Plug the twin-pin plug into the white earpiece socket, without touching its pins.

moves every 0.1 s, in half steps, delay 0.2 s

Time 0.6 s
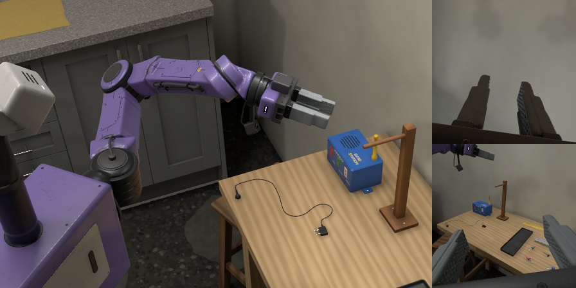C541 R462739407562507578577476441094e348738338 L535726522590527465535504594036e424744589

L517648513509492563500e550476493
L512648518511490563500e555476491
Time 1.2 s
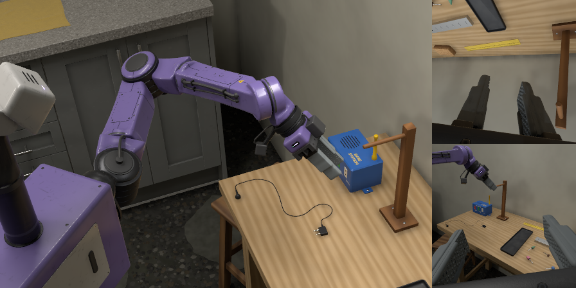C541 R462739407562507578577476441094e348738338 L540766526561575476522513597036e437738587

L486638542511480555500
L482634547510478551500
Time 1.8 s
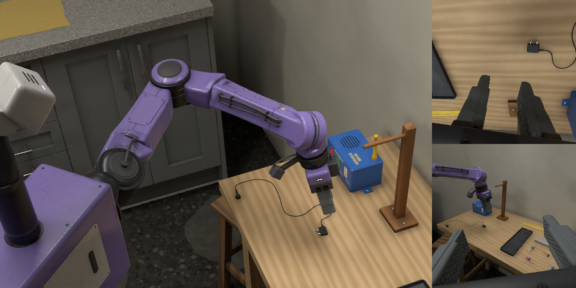C541 R462739407562507578577476441094e348738338 L536803537519598493497508600036e452742584

L485578537509484521500
L491550524505488512500
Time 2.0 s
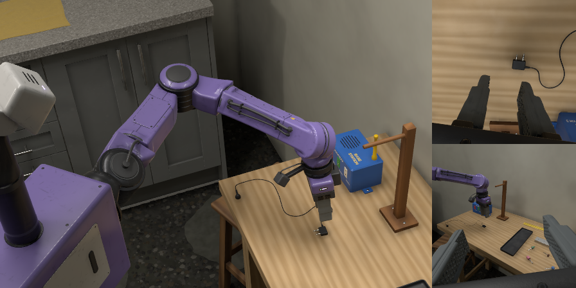C541 R462739407562507578577476441094e348738338 L534814542508600497489504599036e456744582

L494524513
hold
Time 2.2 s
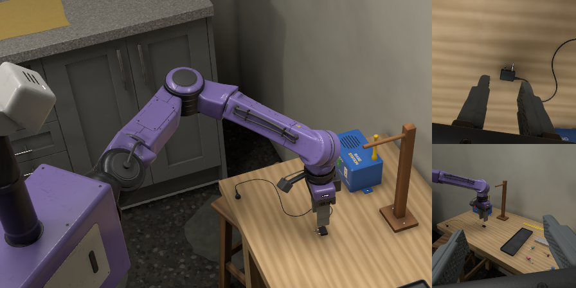C541 R462739407562507578577476441094e348738338 L533821545501600499484501599036e458747581

L500498500500500500500
hold
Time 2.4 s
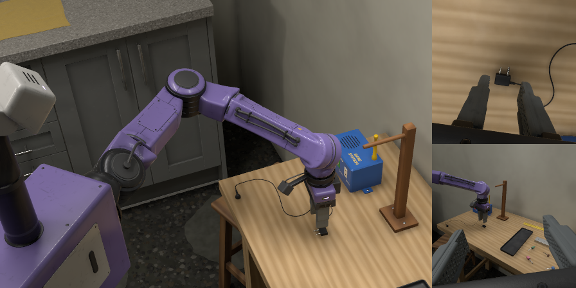C541 R462739407562507578577476441094e348738338 L533823546500600500482500598036e459747581

hold
L500502500
L498512499
L496524499
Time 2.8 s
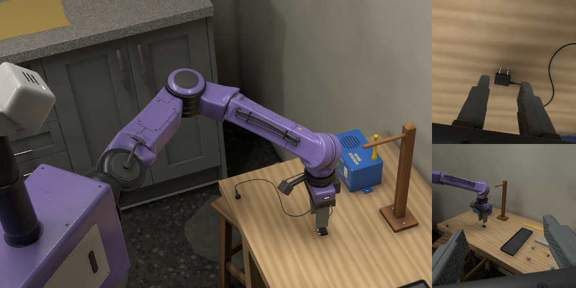C541 R462739407562507578577476441094e348738338 L533823546500600500482500598036e459747581

L494538498
L494548498
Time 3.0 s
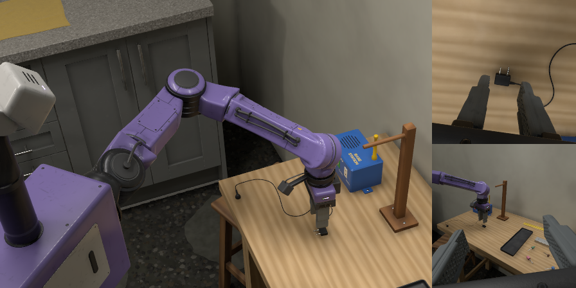C541 R462739407562507578577476441094e348738338 L533823546500600500482500598036e459747581

L494548498
L496538499
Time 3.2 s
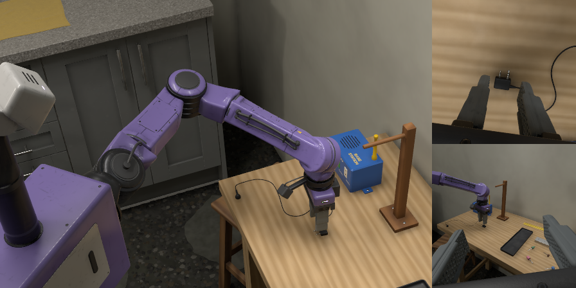C541 R462739407562507578577476441094e348738338 L532826546500600500482500598036e459748581

L498524499
L500514500
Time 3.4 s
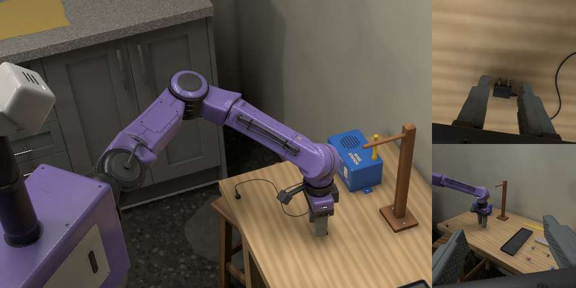C541 R462739407562507578577476441094e348738338 L532831546500600500482500598036e460749580

L501508498
hold
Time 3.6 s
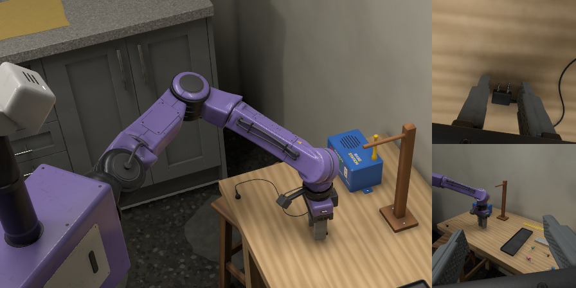C541 R462739407562507578577476441094e348738338 L532834546500600500482500598036e461749580

hold
hold
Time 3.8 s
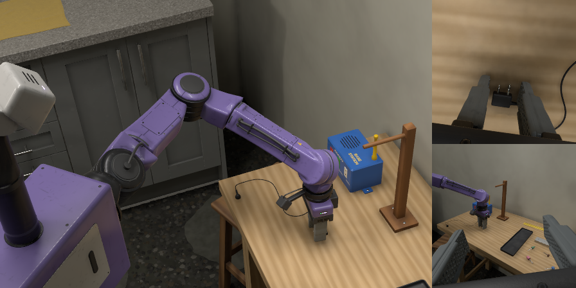C541 R462739407562507578577476441094e348738338 L532835546500600500482500598036e461750580

L500500500500500500464
hold
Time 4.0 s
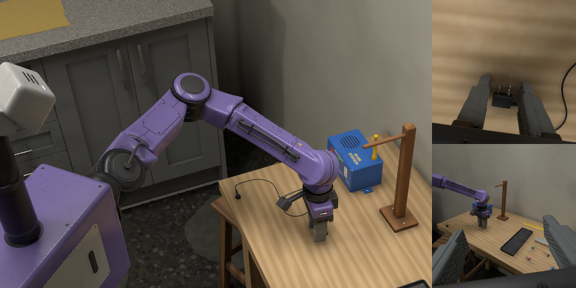C541 R462739407562507578577476441094e348738338 L532835546500600500482500598036e461750580

hold
hold
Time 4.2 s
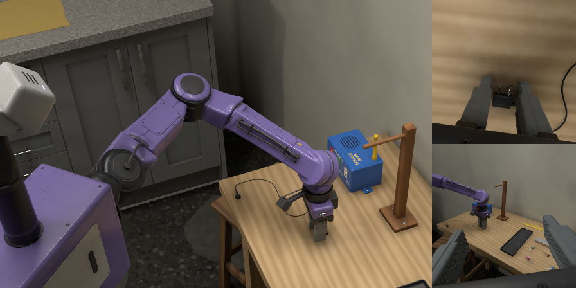C541 R462739407562507578577476441094e348738338 L532835546500600500482500598023e461750580

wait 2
L498492501500506500500
L496486501500518500500
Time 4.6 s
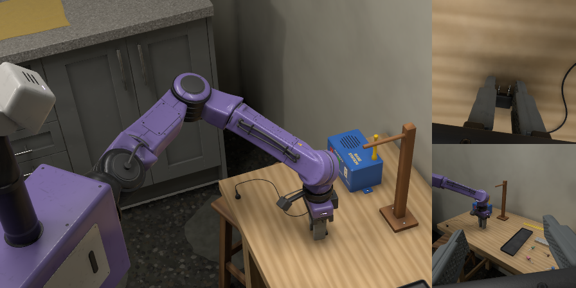C541 R462739407562507578577476441094e348738338 L532835546500600500482500598023e461750580

L493482502500546500500
L493484504500572500500
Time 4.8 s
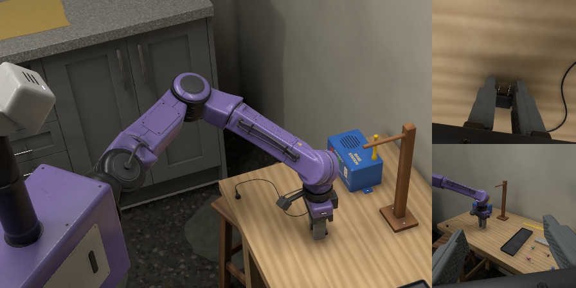C541 R462739407562507578577476441094e348738338 L532834546500600500484500599023e461750580

L492490506500596500500
L494494507500608500500
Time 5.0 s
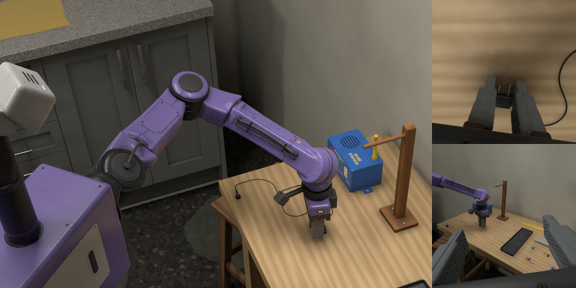C541 R462739407562507578577476441094e348738338 L531833546500600500500500600023e460749580

L496496505500614500500e496492499
L498498506502614501500
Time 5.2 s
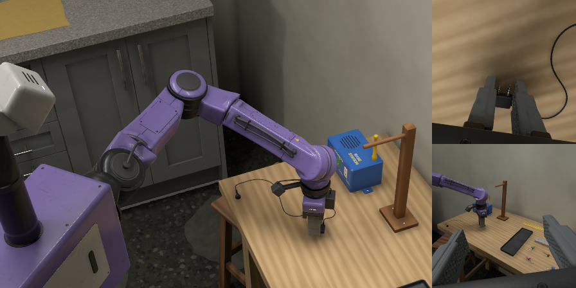C541 R462739407562507578577476441094e348738338 L530832547500600500530500595023e459748581

L501498504502614501500
L504500501500616500500
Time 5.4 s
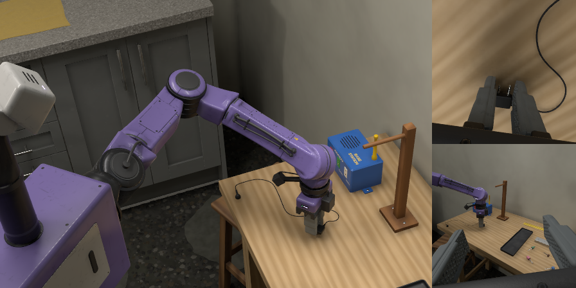C541 R462739407562507578577476441094e348738338 L530831547500600500562500578023e459748581

L506500500500616500500
L508504500500616500500
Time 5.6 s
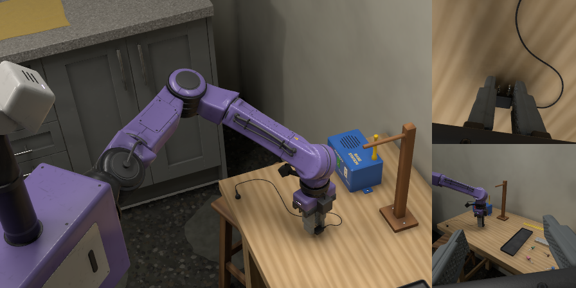C541 R462739407562507578577476441094e348738338 L530831547500600500586500552023e459748581

L509504498501614498500
L509506496500608500500
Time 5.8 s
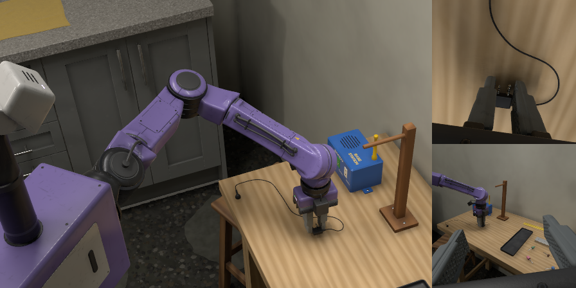C541 R462739407562507578577476441094e348738338 L531831547500600500598500517023e459748581

L508508494500590500500
L505512495500568500500
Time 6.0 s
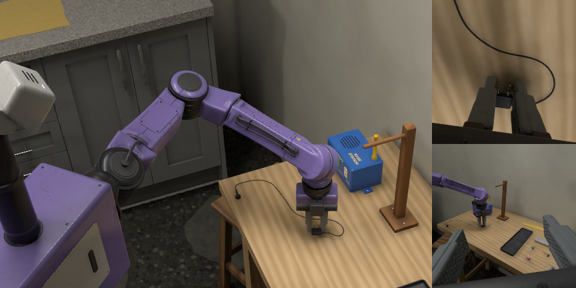C541 R462739407562507578577476441094e348738338 L532832547500600500598500482023e460749581

L503514497500540500500
L502512499
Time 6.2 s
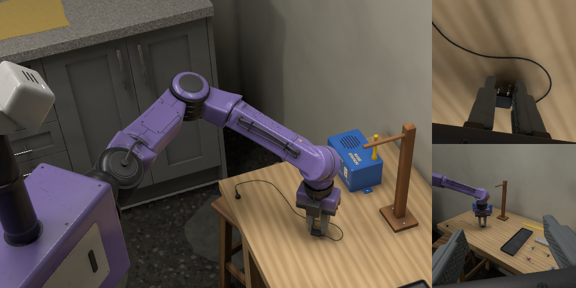C541 R462739407562507578577476441094e348738338 L532833547500600500589500455023e461749580

L502506501500506500500
hold
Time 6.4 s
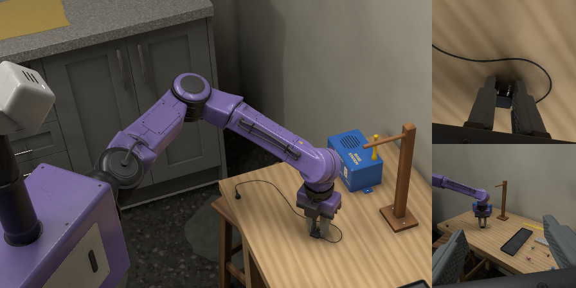C541 R462739407562507578577476441094e348738338 L533834547500600500583500445023e461750580

hold
hold
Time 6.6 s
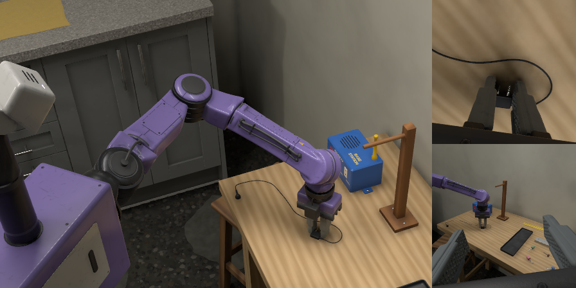C541 R462739407562507578577476441094e348738338 L533835547500600500583500444023e462750580

L498500499500500500513
hold
hold
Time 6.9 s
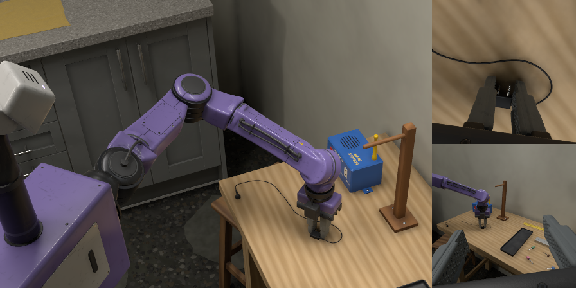C541 R462739407562507578577476441094e348738338 L533835547500600500583500444023e461750580

L500500500
L501496498501500498500
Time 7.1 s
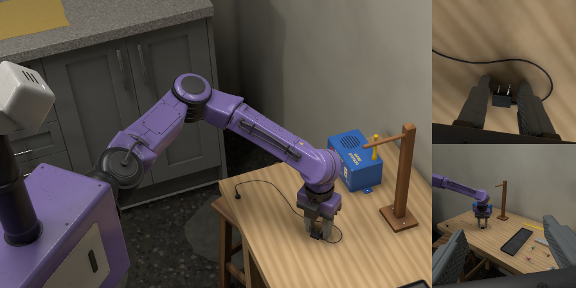C541 R462739407562507578577476441094e348738338 L533835547500600500583500444036e461750580

L499488498505500495500
L497482495515500490500
L492478491528500481500
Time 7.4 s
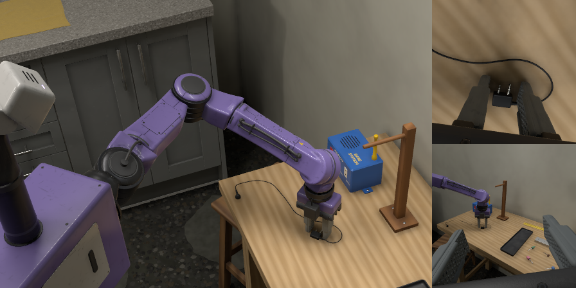C541 R462739407562507578577476441094e348738338 L533835547500600500583500444036e461750580

L491480487539500474500
L490482485546500469500
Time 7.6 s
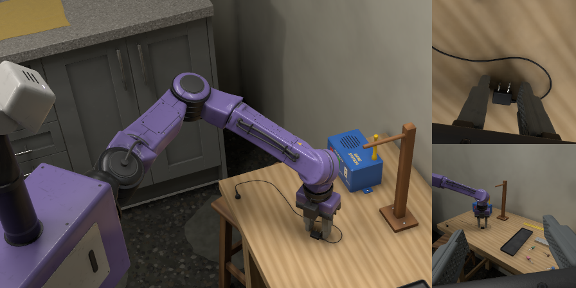C541 R462739408562507578577476441094e348738338 L532833546502600504583500444036e461750580

L490486483551500467500
L488488482552500465500
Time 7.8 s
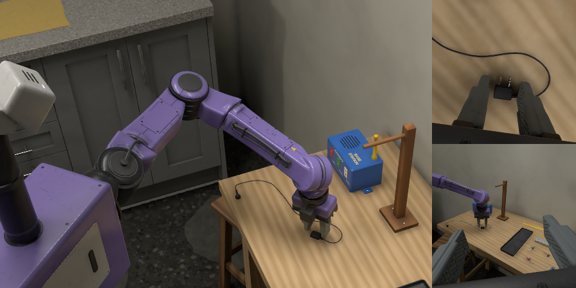C541 R462739408562507578577476441094e348738338 L532831545510598515583500444036e460749581

L488492482552500465500
L488496482549500466500
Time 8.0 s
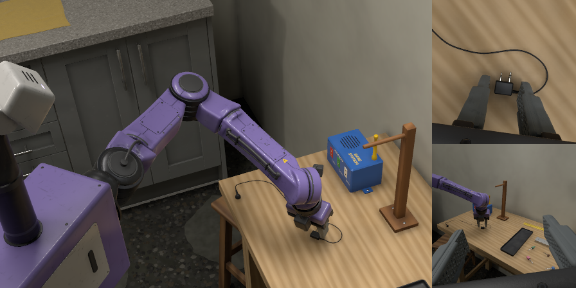C541 R462739407562507578577476441094e348738338 L531830544520593530583500444036e461750580

L490498483544500471500
L494500486536500477500
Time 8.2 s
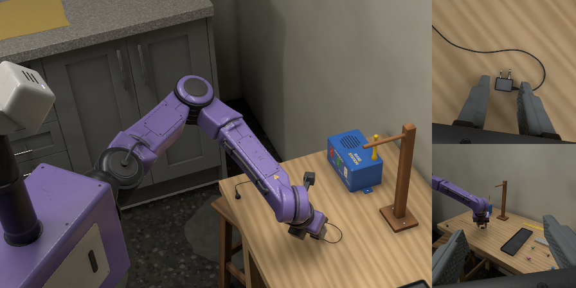C541 R462739407562507578577476441094e348738338 L530829542530584544583500444036e463752579

L496500493525500484500
L497500497513500491500
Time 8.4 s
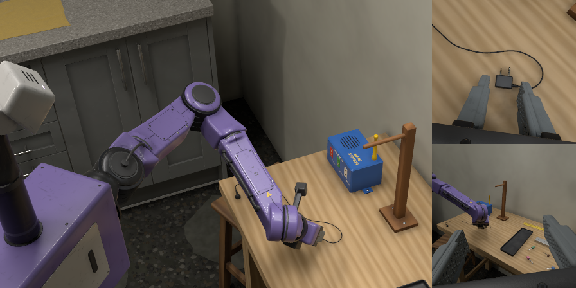C541 R462739407562507578577476441094e348738338 L529829541538574556583500444036e467755576

hold
L500500500
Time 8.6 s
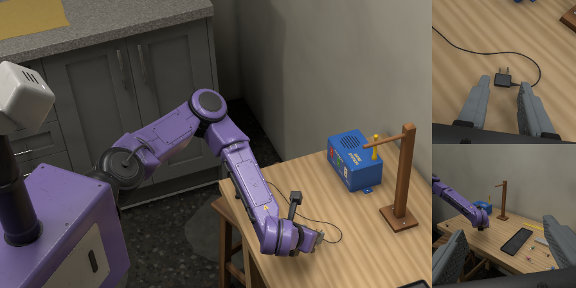C541 R462739407562507578577476441094e348738338 L528828539542566562583500443036e469758574

hold
hold
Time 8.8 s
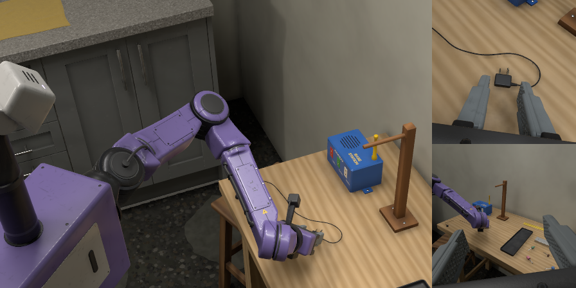C541 R462739407562507578577476441094e348738338 L528828540544564563582499443036e470758573

L503506505500498500500
L507510512500496500500
L510516517
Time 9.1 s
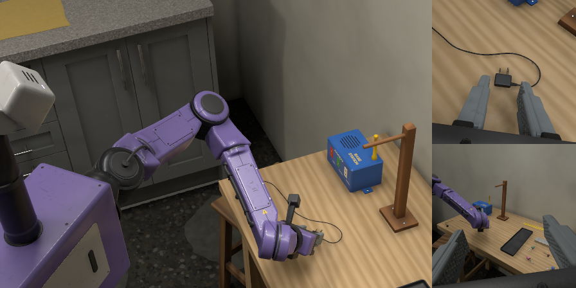C541 R462739407562507578577476441094e348738338 L528829539544564563583500443036e470759573

L511516520500496500500
L510514515
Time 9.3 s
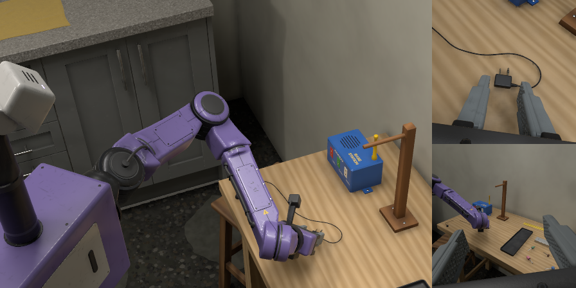C541 R462739407562507578577476441094e348738338 L529829540543564564583500444036e470759573

L507508510
hold
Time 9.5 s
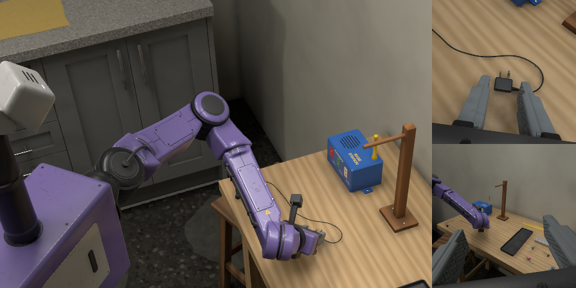C541 R462739407562507578577476441094e348738338 L530831542542564564584500445036e470759573

hold
hold
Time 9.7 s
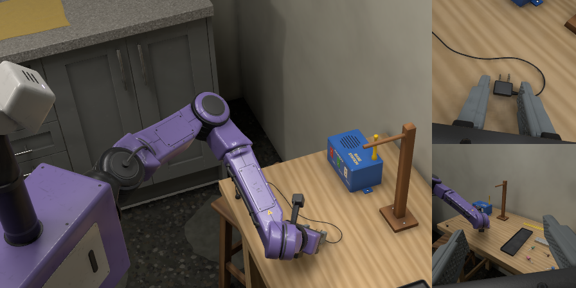C541 R462739407562507578577476441094e348738338 L531832543542564564584500446036e470759573

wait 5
L500498500500500500464
hold
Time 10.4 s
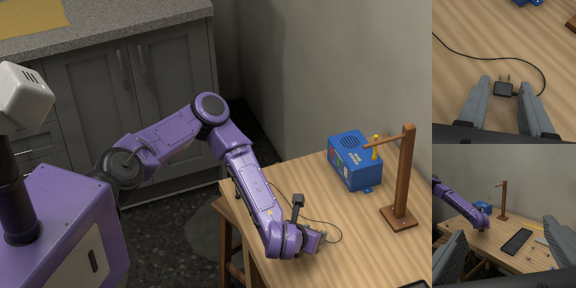C541 R462739407562507578577476441094e348738338 L531832543542564564584500446036e470759573

hold
hold
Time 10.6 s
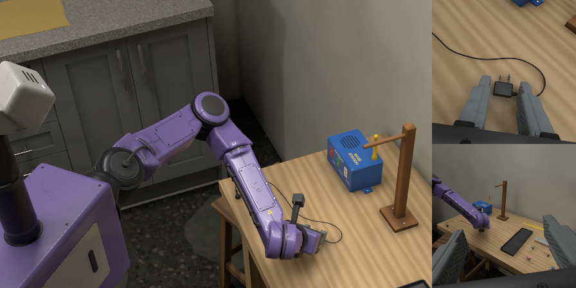C541 R462739407562507578577476441094e348738338 L531832543542564564584500446022e470759573

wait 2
L499492504503502503500
L502482509509504507500
L505468520520508516500
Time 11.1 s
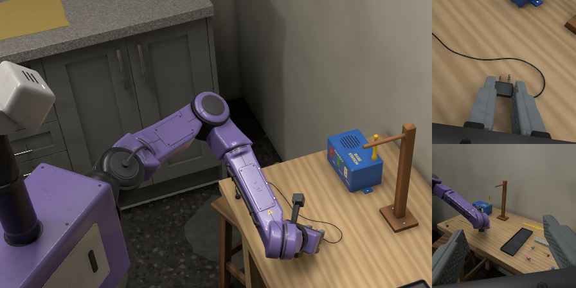C541 R462739407562507578577476441094e348738338 L531832543542564564584500446023e470759573

L508462529532514526500
L510458544548520537500
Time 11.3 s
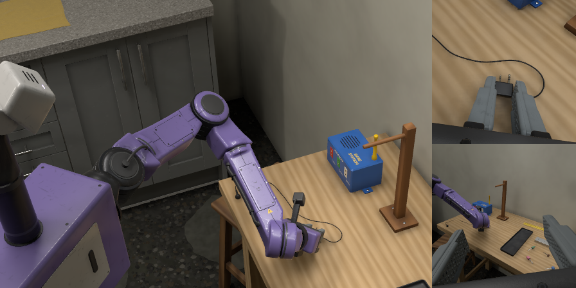C541 R462739407562507578577476441094e348738338 L531830544541564565583502445023e470759573

L511460555560526544500
L509464563569530551500
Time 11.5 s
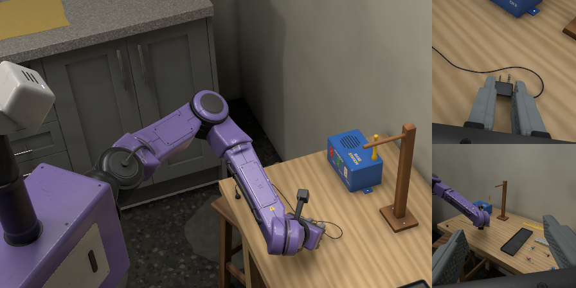C541 R462739407562507578577476441094e348738338 L531827546540561569581513442023e470758573

L509470565570530553500
L508478567572532554500
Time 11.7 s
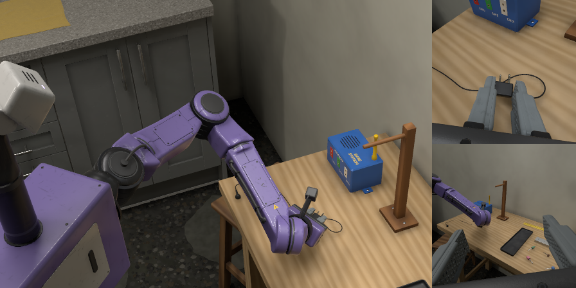C541 R462739407562507578577476441094e348738338 L532823551538553576573534441023e470758573

L512484568572532554500e490510506
L517492571572532554500
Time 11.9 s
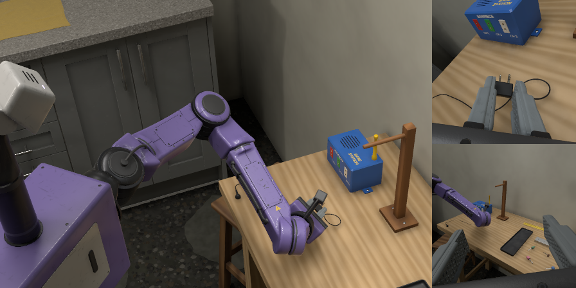C541 R462739407562507578577476441094e348738338 L533820557538541583559558444023e470758573

L525498572571530551500
L535504568563528547500
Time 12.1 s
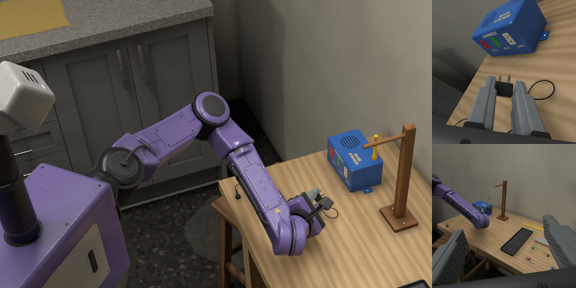C541 R462739407562507578577476441094e348738338 L534819563540528587543578455023e470759573

L541508562554526543500
L537508546539520532500
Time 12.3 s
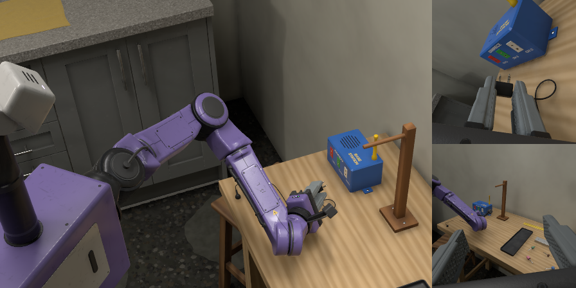C541 R462739407562507578577476441094e348738338 L536818570545516588525592471023e469760574

L529508531526514520500
L516506515512506510500
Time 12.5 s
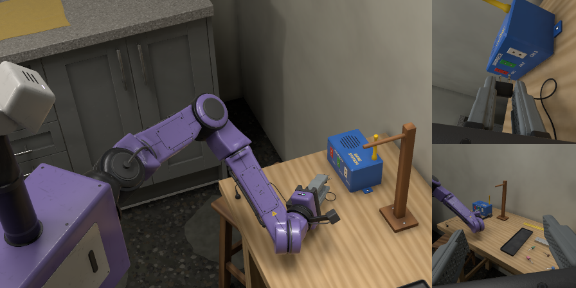C541 R462739407562507578577476441094e348738338 L540819576550506586510599488023e469760574

L509506507
hold
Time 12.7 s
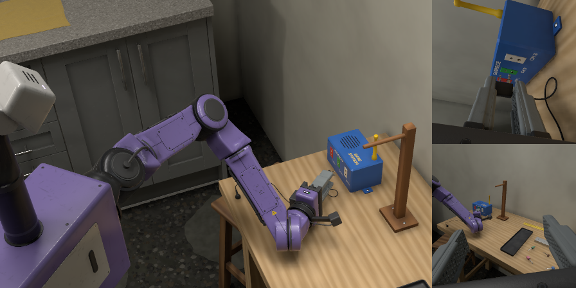C541 R462739407562507578577476441094e348738338 L543820579554501584502600497023e469761574

L502502501
hold
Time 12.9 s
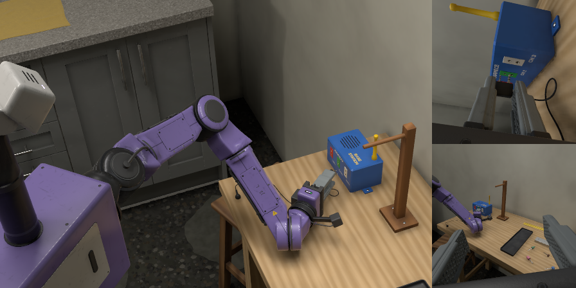C541 R462739407562507578577476441094e348738338 L544820580555500584500600500023e469761574

hold
hold
L504502501
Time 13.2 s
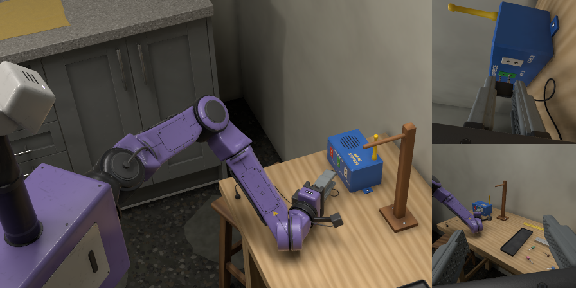C541 R462739407562507578577476441094e348738338 L544821580555501584500600499023e469761573

L508504502
L514508502500498500500
L518510501
